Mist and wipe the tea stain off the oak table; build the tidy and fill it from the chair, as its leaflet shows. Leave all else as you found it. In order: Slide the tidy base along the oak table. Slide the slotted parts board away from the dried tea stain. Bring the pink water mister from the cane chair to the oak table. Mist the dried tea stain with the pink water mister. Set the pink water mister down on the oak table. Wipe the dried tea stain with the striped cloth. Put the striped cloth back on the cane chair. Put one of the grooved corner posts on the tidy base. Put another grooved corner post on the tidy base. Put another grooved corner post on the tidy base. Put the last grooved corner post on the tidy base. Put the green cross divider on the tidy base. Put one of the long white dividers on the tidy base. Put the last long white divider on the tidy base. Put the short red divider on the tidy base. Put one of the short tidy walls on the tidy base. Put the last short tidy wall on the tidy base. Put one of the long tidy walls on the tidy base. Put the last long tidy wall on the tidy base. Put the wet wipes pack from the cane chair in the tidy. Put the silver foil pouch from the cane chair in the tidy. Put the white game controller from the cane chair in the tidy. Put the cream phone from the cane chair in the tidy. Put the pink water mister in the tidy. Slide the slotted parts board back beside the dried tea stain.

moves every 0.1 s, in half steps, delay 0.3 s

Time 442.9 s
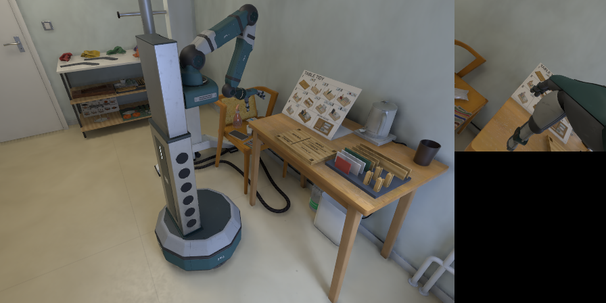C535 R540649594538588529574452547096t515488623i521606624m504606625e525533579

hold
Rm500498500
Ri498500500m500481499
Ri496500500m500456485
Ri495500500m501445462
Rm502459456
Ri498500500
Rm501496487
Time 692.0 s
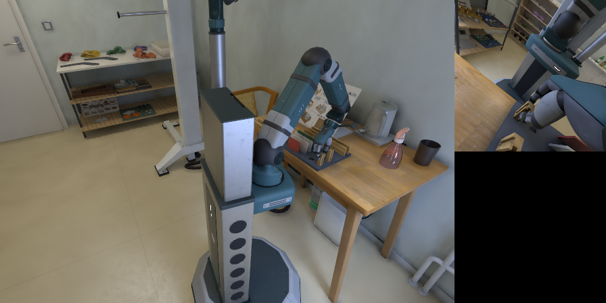C535 R607668482506599489414500450005t515532624i516559625m507544570e575558462

R500482500
R500458500
R500430500m500500497
R500408500
R500400500
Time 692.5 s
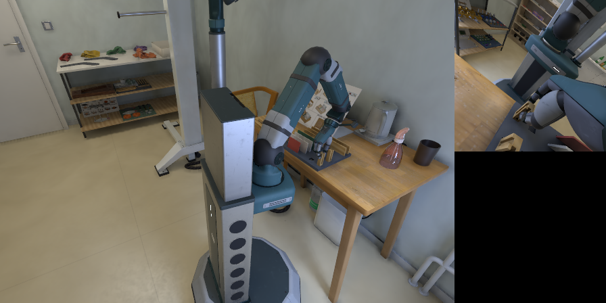C535 R607666482506599489414500450005t515532624i516559625m507544567e575557462

R500422500
R500460500
R500490500
hold
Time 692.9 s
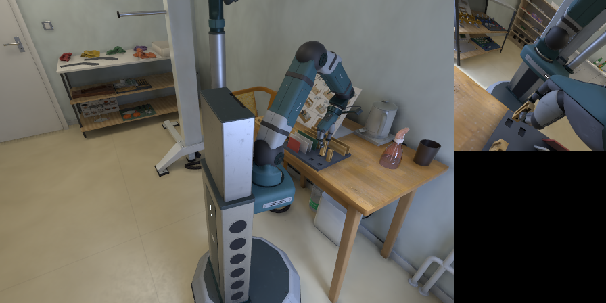C535 R607649482507599489414500450005t515532624i517559625m507544564e568552456

hold
B500500498
B500500491
B500500480
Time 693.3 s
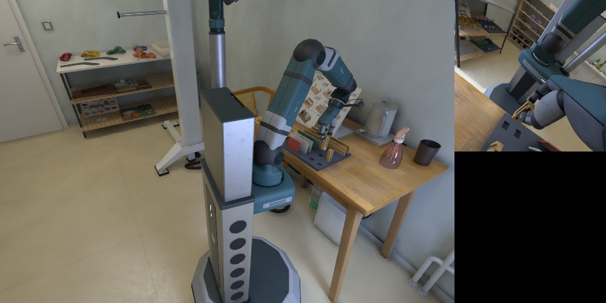C535 R607644482506599489414500450005t515532624i517559625m507544564e566551455

B500500468
R502500498 B500500458
B500500449
B500500441
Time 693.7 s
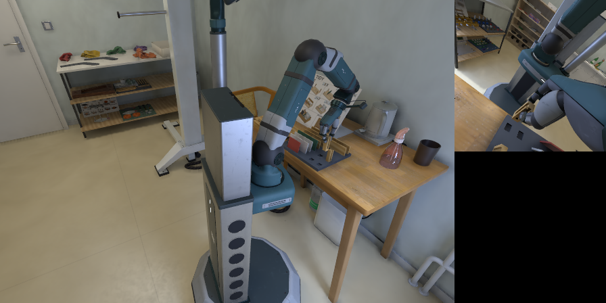C535 R609644479506599489412500453005t515532624i517559625m507544564e567551454

R500500498 B500500433
B499500427
B499500422
B499500419
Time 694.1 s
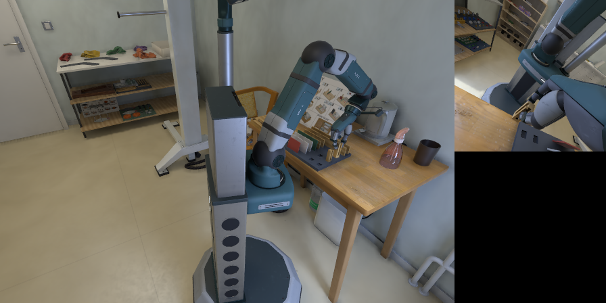C535 R617644464504599488406500467005t515532624i517559625m507544564e571551447

B500500417
B499500417
B499500418
B499500420
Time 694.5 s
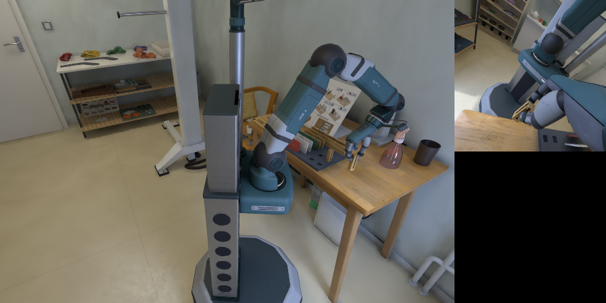C535 R623644441501599487401500489005t515532624i517559625m507544564e575551435

B499500424
B499500429
B499500436
Rt502509498m500501499 B500500444
